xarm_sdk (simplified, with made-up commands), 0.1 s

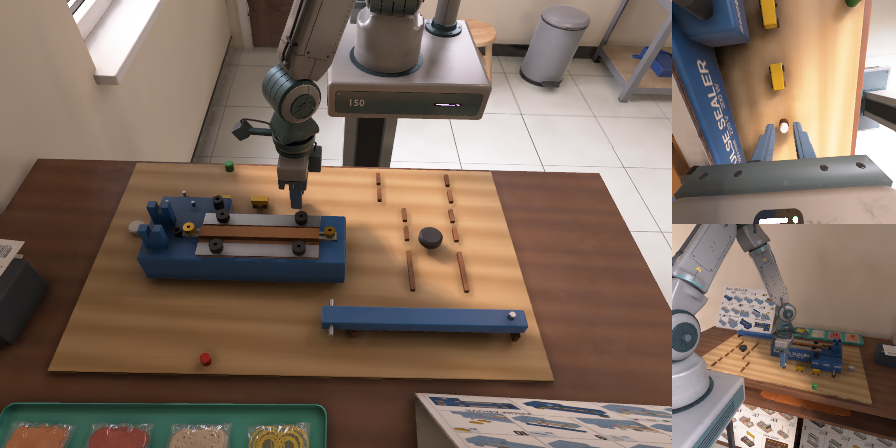R 415 -183 38, 0 0 -100, -100 4 0, 26. Base. Camera 978 -125 646, -63 2 -77, 0 100 3
arm.set_servo_cartesian([415.0, -183.1, 38.1, 179.9, -0.2, -92.2])
arm.set_gripper_position(198)
base.move(0.0, 0.0, 0.0)

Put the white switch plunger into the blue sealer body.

arm.set_servo_cartesian([414.9, -183.1, 38.1, 179.9, -0.2, -92.2])
arm.set_gripper_position(0)
